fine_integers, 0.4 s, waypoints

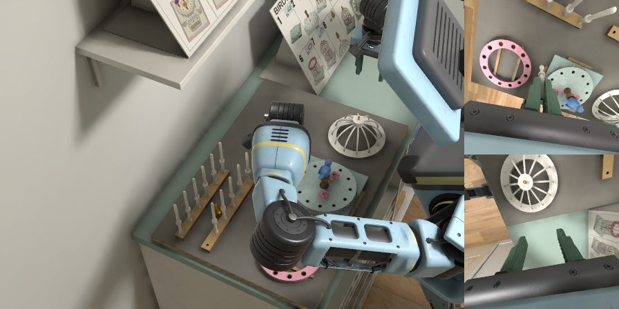R 415 -252 978, 0 0 -100, 100 1 0, 52. L 456 155 969, -1 1 -100, 17 -99 -1, 6. Base. Camera 41 997 2196, 35 -53 -77, -87 -49 -6
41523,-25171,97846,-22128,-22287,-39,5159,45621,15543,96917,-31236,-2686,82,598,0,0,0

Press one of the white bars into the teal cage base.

41530,-25145,97863,-22118,-22293,53,5159,42325,11015,96194,-31259,-2705,114,24,-79,-21,-1
